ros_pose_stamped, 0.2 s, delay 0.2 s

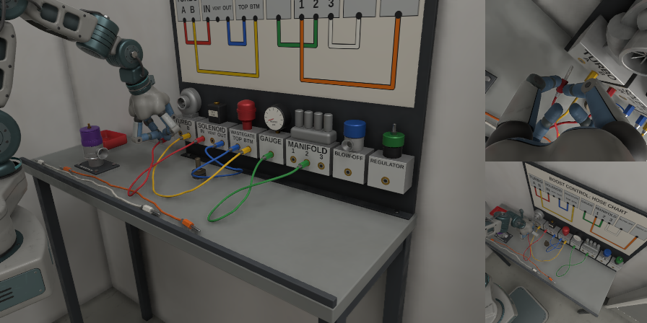R 563 224 92, 36 10 -93, 10 -99 -6, 26, tips 0 -25 161, 5 0 153, 0 20 124, -21 0 124. Base. Camera 60 -771 431, 57 74 -36, 78 -63 -5
pose: {position: {x: 0.5629, y: 0.2238, z: 0.0920}, orientation: {x: -0.981, y: -0.045, z: -0.187, w: 0.041}}
gripper: {position: 0.0261}
thumb: {thumb_x: 0.0000, thumb_y: -0.0248, thumb_z: 0.1614}
index: {index_x: 0.0045, index_y: 0.0000, index_z: 0.1532}
middle: {middle_x: 0.0000, middle_y: 0.0204, middle_z: 0.1240}
ring: {ring_x: -0.0207, ring_y: 0.0000, ring_z: 0.1244}
base: {forward: 0.0000, left: 0.0000, turn_left: 0.000}

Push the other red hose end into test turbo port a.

pose: {position: {x: 0.5673, y: 0.2242, z: 0.0924}, orientation: {x: -0.981, y: -0.030, z: -0.189, w: 0.039}}
gripper: {position: 0.0113}
thumb: {thumb_x: 0.0000, thumb_y: -0.0131, thumb_z: 0.1571}
index: {index_x: 0.0023, index_y: 0.0000, index_z: 0.1519}
middle: {middle_x: 0.0000, middle_y: 0.0212, middle_z: 0.1247}
ring: {ring_x: -0.0205, ring_y: 0.0000, ring_z: 0.1239}
